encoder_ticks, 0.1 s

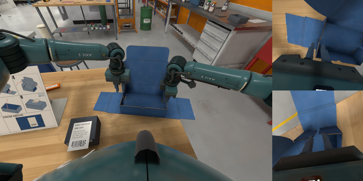R joints 77 33 -89 95 -107 83 -25, 488 -125 83, 10 -1 -99, -99 3 -10, 32. L joints 95 27 -108 88 -84 75 -123, 496 115 112, -1 0 -100, -3 -100 0, 22. Torso joints 422. Base. Head 4 47. Camera 106 6 530, 68 5 -73, 7 -100 0
2927,2419,1038,3129,834,2998,1765,32,3129,2357,823,3046,1088,2903,650,22,422,0,0,2048,2093,2582

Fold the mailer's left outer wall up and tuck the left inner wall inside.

2915,2416,1029,3115,824,2982,1759,32,3124,2431,816,3058,1079,2899,590,18,421,0,0,2048,2093,2581
